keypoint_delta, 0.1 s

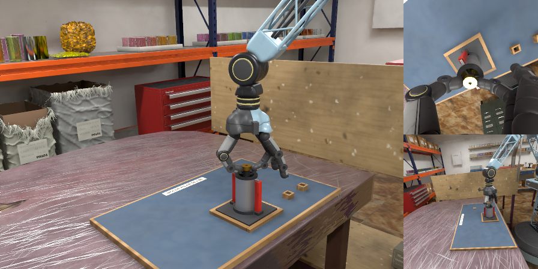R 112 374 898, -1 100 0, 98 1 20, 24, tips 0 -26 158, 30 95 176, 0 21 160, -30 95 176. Base. Camera 523, -1 29 96, 100 3 0

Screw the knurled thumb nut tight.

R499500498495500519505500486t500499500i500500500m500501499r500500500 B500500500
